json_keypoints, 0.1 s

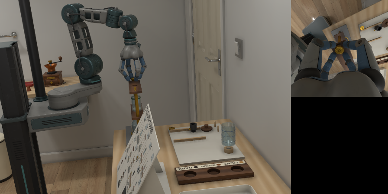R 412 -47 293, 0 0 -100, 24 -97 -1, 37, tips 0 -28 157, 28 0 158, 0 28 157, -28 0 157. Base. Camera 177 -1686 692, 16 94 -29, 98 -20 -8
{"arm": {"points": [412.9, -47.6, 413.3, 405.6, -19.6, 293.4, 419.1, -74.5, 293.1], "thumb": [0.0, -27.5, 157.4], "index": [27.9, 0.0, 157.6], "middle": [0.0, 28.0, 157.2], "ring": [-28.0, 0.0, 157.2]}, "base": [0.0, 0.0, 0.000]}

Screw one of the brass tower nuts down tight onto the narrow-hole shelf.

{"arm": {"points": [413.1, -47.3, 413.2, 393.7, -25.8, 293.4, 431.0, -68.3, 293.1], "thumb": [0.0, -27.3, 157.5], "index": [27.3, 0.0, 157.4], "middle": [0.0, 27.3, 157.5], "ring": [-28.1, 0.0, 157.2]}}
